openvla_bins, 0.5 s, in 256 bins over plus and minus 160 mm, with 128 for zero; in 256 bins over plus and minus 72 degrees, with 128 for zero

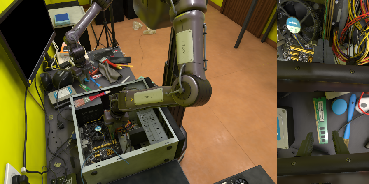R -330 -73 1223, 0 70 72, 67 -53 52, 40. L -130 189 983, -27 72 64, 90 -4 43, 0. Base. Camera 901, 0 -70 -72

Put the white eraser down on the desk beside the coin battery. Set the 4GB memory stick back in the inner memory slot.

128 128 128 128 128 128 92 123 129 127 134 138 118 0 128 128 128
